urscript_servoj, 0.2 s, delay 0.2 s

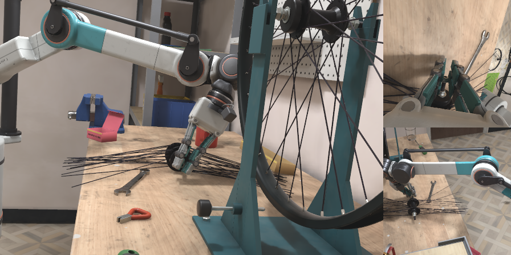R joints -15 62 100 -22 108 -120, 801 117 44, -20 -42 -88, -70 -57 43, 14. Torso joints 18. Camera 1303 -672 275, -52 84 -15, 84 54 10
servoj([-0.2636, 1.0884, 1.7487, -0.3777, 1.8781, -2.0979])
rq_move(225)
set_torso([0.018])

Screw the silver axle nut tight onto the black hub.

servoj([-0.2750, 1.1975, 1.6789, -0.4263, 1.9736, -2.1310])
rq_move(193)
